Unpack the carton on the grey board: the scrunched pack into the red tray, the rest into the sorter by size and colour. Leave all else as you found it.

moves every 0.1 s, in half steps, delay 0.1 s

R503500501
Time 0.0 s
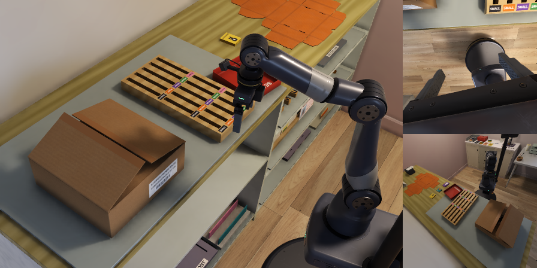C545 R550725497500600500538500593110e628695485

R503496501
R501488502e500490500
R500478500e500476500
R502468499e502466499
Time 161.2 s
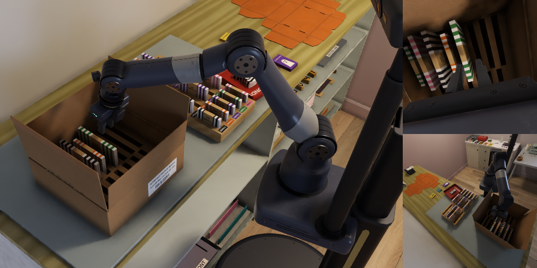C545 R448743496479596516560499580025e542661485

R494524489
hold
R503498501
hold
hold
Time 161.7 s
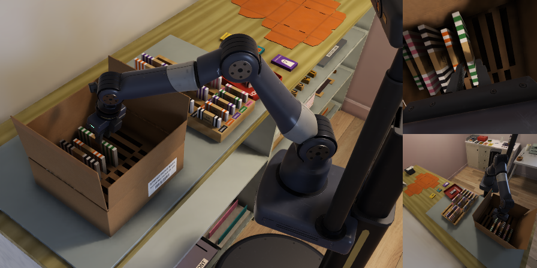C545 R447748494479596516560499580025e539664484

hold
R503498503
hold
R503498503
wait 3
R504512501
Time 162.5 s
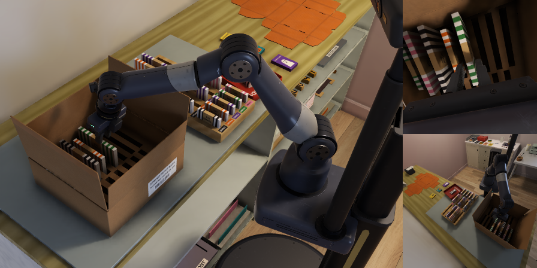C545 R447748494479596516560500580025e539664484

R504530501
R504546501
R505552502497502499500
R505546502
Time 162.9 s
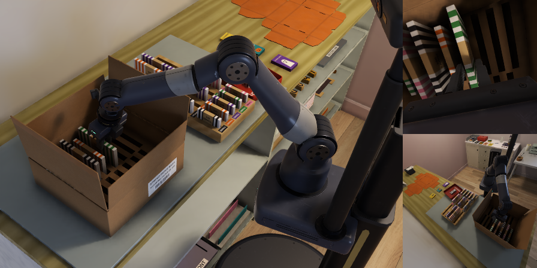C545 R447756494479597516560499580025e537665484

R503534501500500500485
R502514499
R501504497
hold
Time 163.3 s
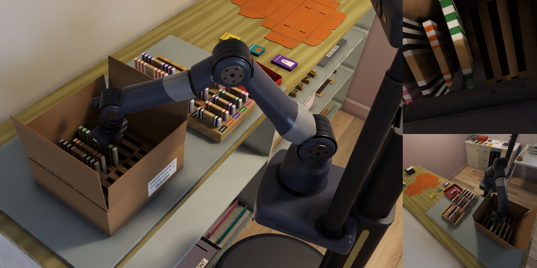C545 R447762494480597516560500580014e535668484

hold
R503498501500500500496
R503498501500500500505
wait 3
R503474501
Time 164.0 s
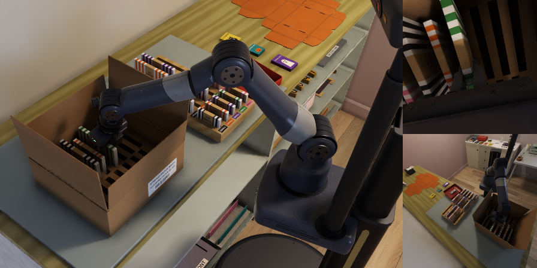C545 R447762494480597516560499580014e535668484

R504446501
R509418507
R514402516
R522398526
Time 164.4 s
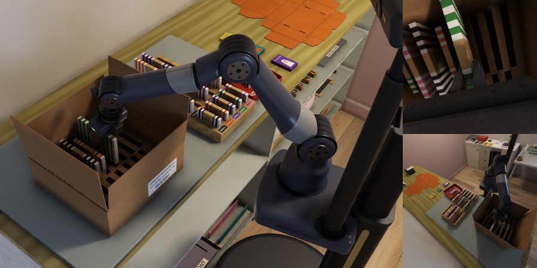C545 R448749495480597516560500580014e538664484

R528398532
R532402535
R530402536
R530402536
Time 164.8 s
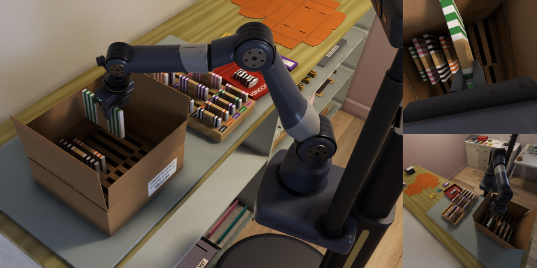C545 R454728502480597516560500580014e547657487

R532404535
R532404535
R530402538
R530406542
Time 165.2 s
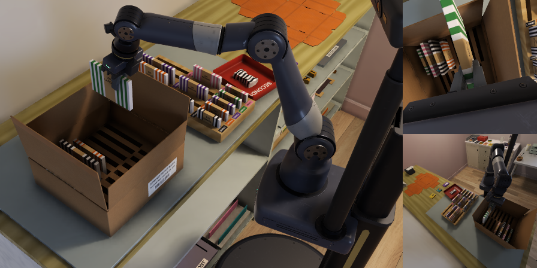C545 R460706509480597516560500580014e555652489

R531412551
R532426565
R532444580
R531474593
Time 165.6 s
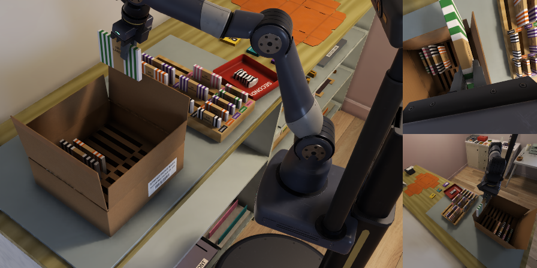C545 R466689522480597515560500580014e558651493

R528504598501500502500
R529524600
R531534595503500501500
R533544588503500503500
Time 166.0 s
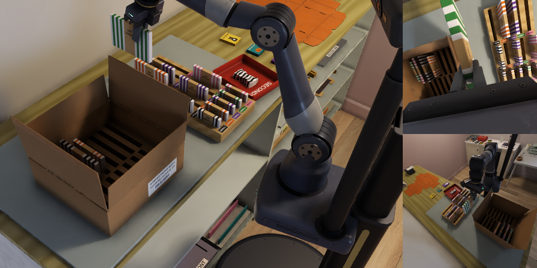C545 R472691543479597515560500580014e560651500

R534548585
R534550584503500503500
R534552584
R534552585503500503500
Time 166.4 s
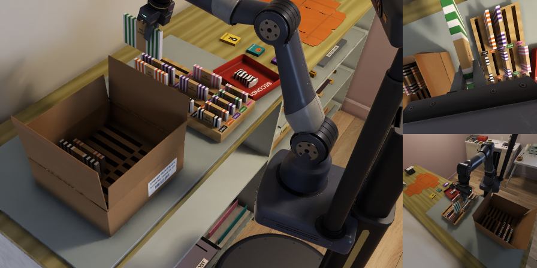C545 R479702562477596517560500580014e563651506

R534552585
R536552583
R536554583501500504500
R533552582
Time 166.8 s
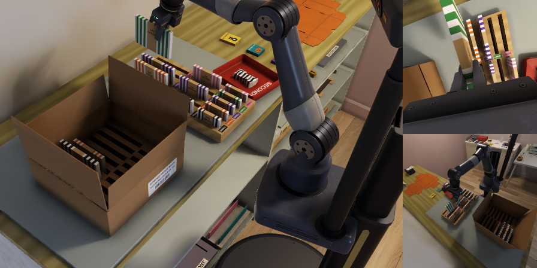C545 R486714581476595518560500580014e564653515

R533554582503500503500
R532562578
R529570564
R519582542
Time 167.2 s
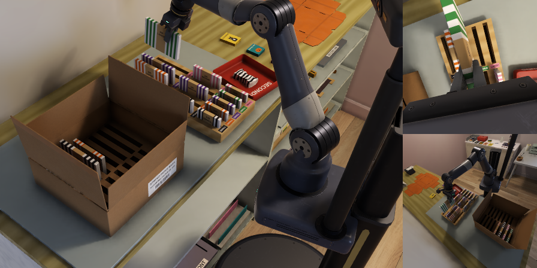C545 R492728599474595519559500580014e563658524

R512590521503500501500
R507578508
R505556502
R504528499
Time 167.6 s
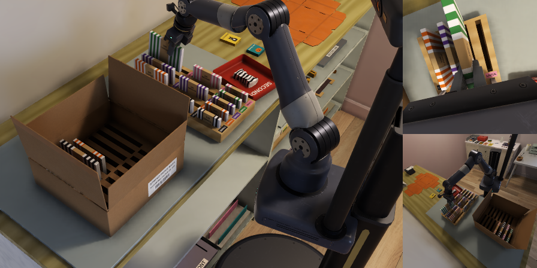C545 R494746604473594520559500580014e561663530

hold
hold
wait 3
R501498497
R501498496
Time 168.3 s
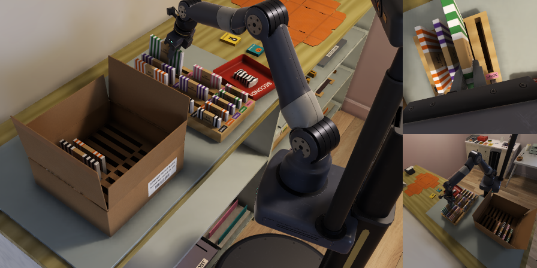C545 R494748603474594520560500580014e561664531

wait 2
R502498499
hold
R503502501
R503508503501502502500
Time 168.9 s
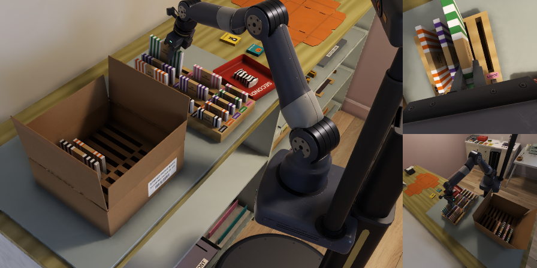C545 R494748603474594520559500580014e561663531

R505514502
R504516501
R504514499
R507512495
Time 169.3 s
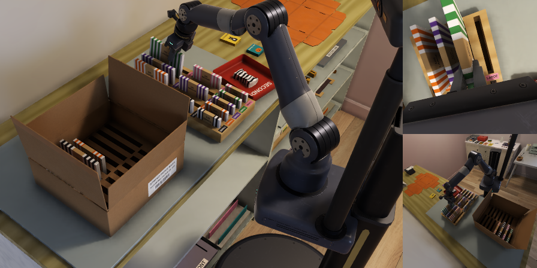C545 R495751604473594520560500580014e561664532

R506510494497500497500
R501512497495500493500
R500522500493500492500
R500528500493500492500
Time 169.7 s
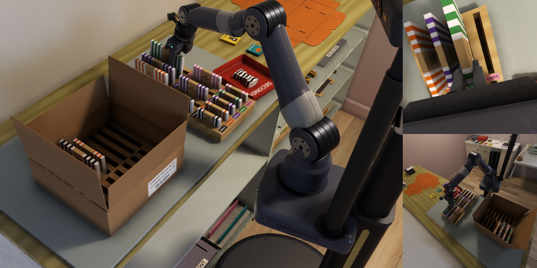C545 R495754604475595519560500580014e560666533

R500530500
R502528499
R502516499
R501506497
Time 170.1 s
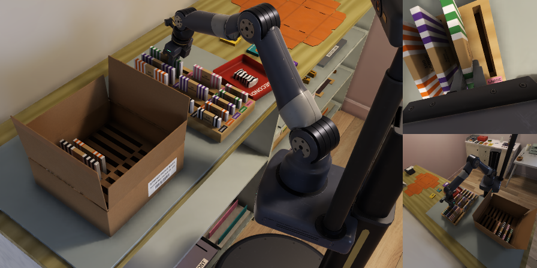C545 R494760604478596516560500580014e557670535

hold
hold
hold
R502498499500500500511
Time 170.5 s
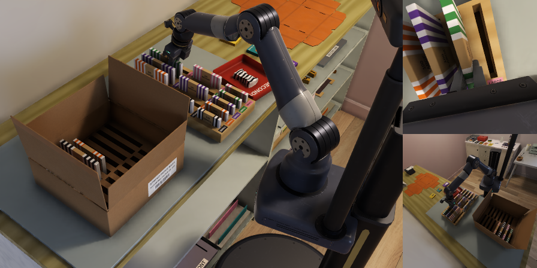C545 R494761604478596516560500580014e557670536

hold
hold
hold
R502484499
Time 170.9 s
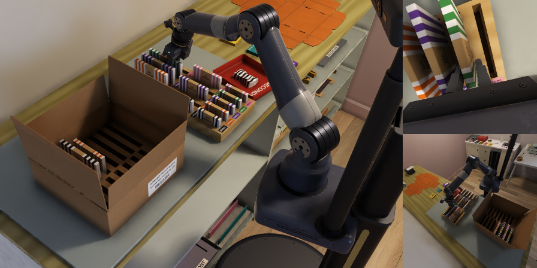C545 R494761604479596516560500580025e557670536

R502460499
R501432496
R498410488
R489406470
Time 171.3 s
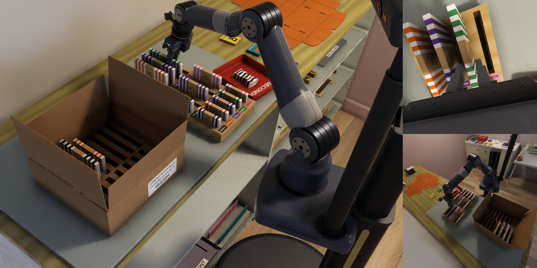C545 R494751603479596516560500580025e558668534

R476420443
R465434425
R462438416
R464440415
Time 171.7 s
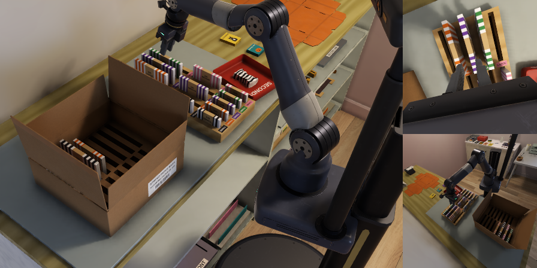C545 R488734591479596516560500580025e560660525

R464442415
R464444417
R462442416
R462442418
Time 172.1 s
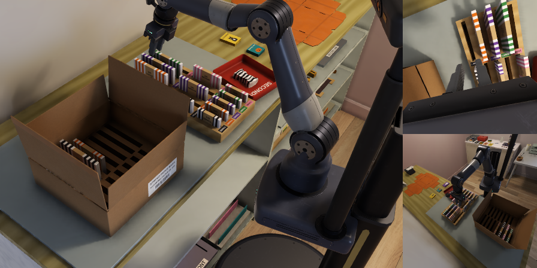C545 R480722572479596516560500580025e560655514

R462442418
R462442416
R462446418
R463448413
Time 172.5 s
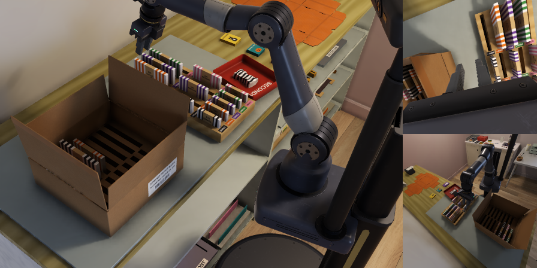C545 R471709554479596516560500580025e559653506

R464456409
R462470405
R462488403
R463510407
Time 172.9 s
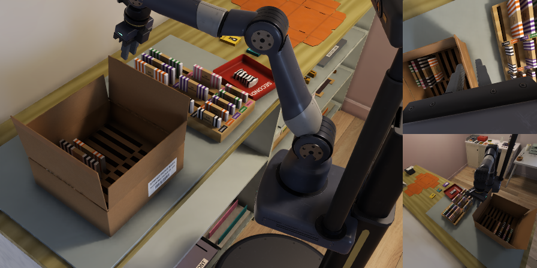C545 R463701534479596516560500580025e556653499

R462536411
R464558422
R465570430
R467576437
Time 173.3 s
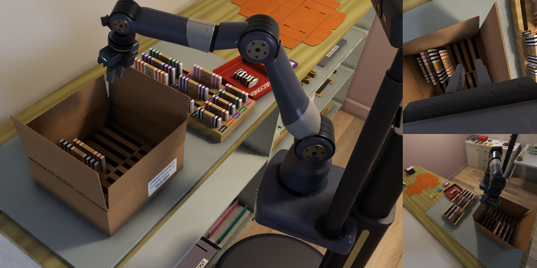C545 R454711515479596516560500580025e551655492

R467580442
R467580444
R469580443
R469582443
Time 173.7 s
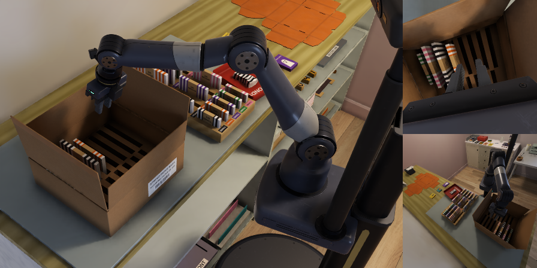C545 R447729502479596516560500580025e543660488

R469580447
R471572455
R480558467
R490534482
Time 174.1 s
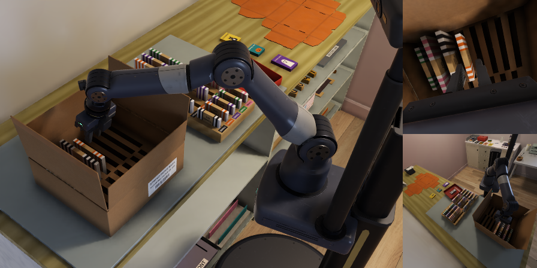C545 R440746490479596516560500580025e535668483

R497512492
R502500499499500498500
hold
hold
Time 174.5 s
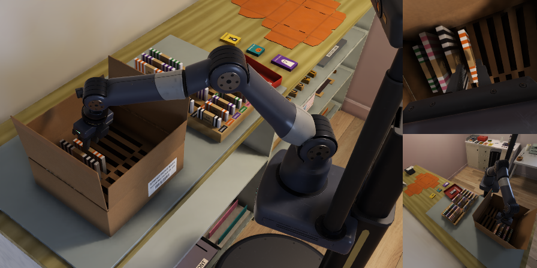C545 R438749489480597516560499580025e532671481

hold
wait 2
R504498505
hold
hold
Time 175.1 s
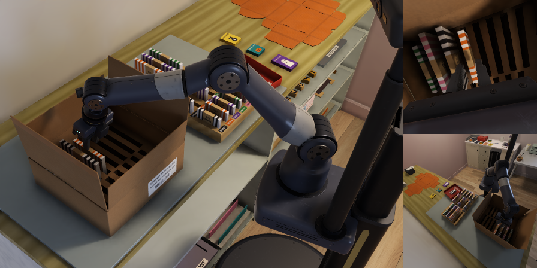C545 R438749489480597516560499580025e532671482

R504496501
hold
R503500501
R503516501
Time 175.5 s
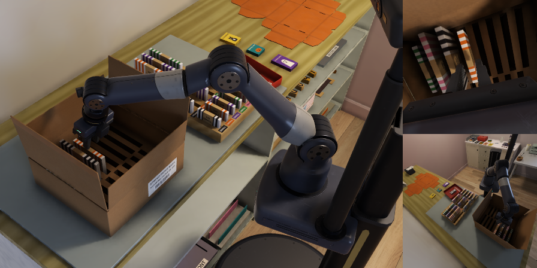C545 R439749489480597516560499580025e532671482

R503532501499498503500
R504548501
R505556502
R504550501
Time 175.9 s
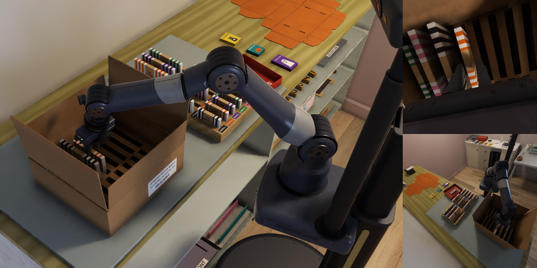C545 R439757489479597515560500580025e531672482

R503536501500500500485
R502518499
R501504497
hold
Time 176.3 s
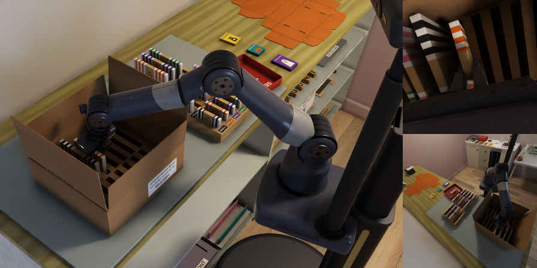C545 R439764489479597515560500580014e529675482

hold
R503498501500500500496
R503498501500500500505
hold
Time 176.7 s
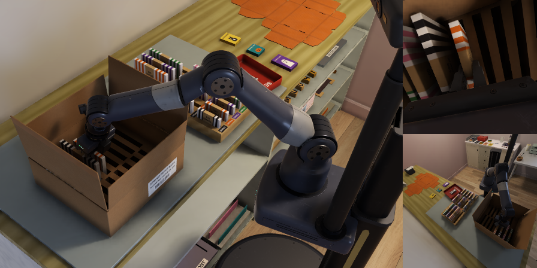C545 R438764489479597516560500580014e529675481

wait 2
R503472501
R505442502
R512416511
R519402523
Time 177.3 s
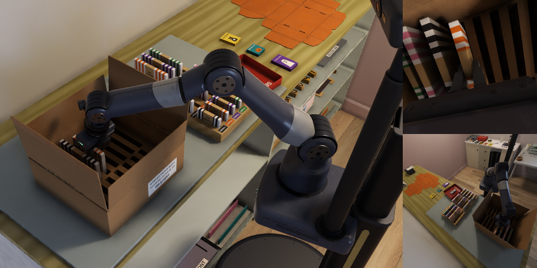C545 R439758489479597515560500580014e530673482

R529400534
R536400542
R540402547
R540404547
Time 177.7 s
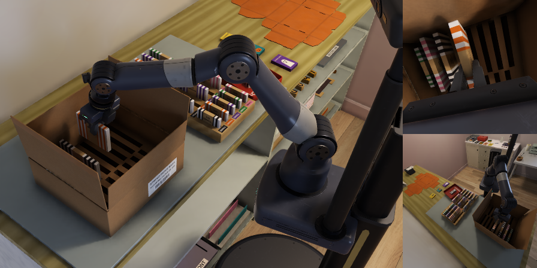C545 R444738495479597515559500580014e539664485

R537408544
R537404546
R539404545
R540402547
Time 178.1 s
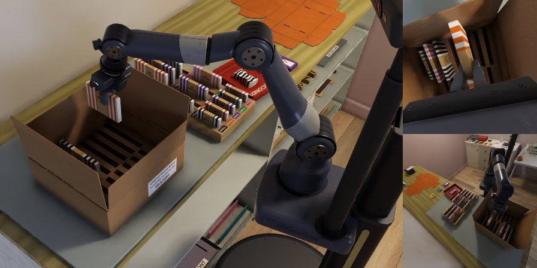C545 R452717505479597515559500580014e548656488

R543406549
R546414552
R552426558
R561442565502502499500
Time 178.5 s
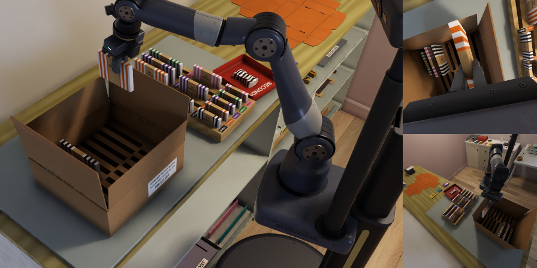C545 R461697516479597515559500580014e555652492

R570476573
R575508573
R576536571501500502500
R571554564503500503500
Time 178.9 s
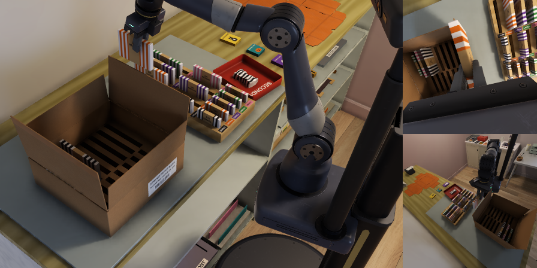C545 R475691531479596516560500580014e566647495

R565566558503500503500
R562572555503500503500
R562574555503500503500
R561574553503500503500
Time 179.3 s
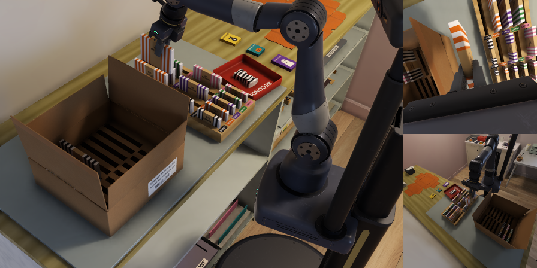C545 R489705544477596517560500580014e577643496

R558574551503500503500
R560576551503500503500
R558574550504500505500
R553578547
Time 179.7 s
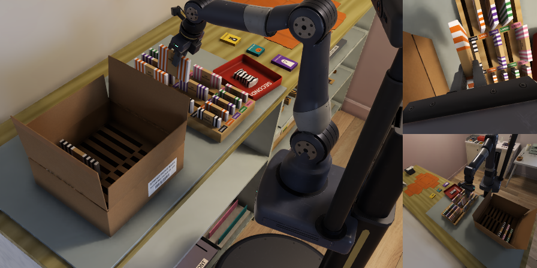C545 R502722556474595519560500580014e582642497

R540588537501500502500
R528594524
R515582514
R506558506
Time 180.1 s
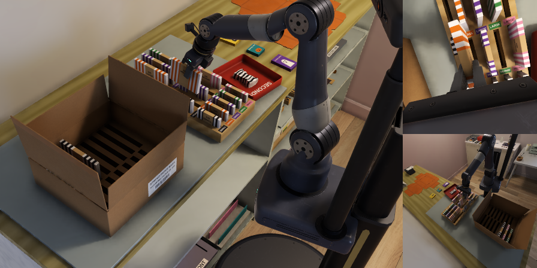C545 R510742564472594520560501580014e580644503

R504532501
R502506499
hold
hold
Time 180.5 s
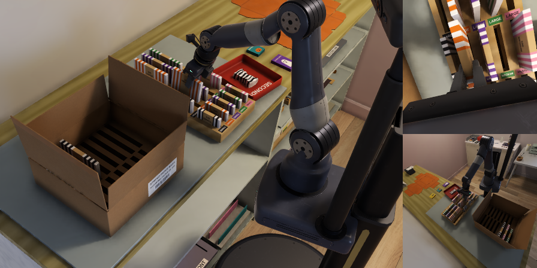C545 R511750565472594520560500580014e577645506

hold
hold
R499500498
hold
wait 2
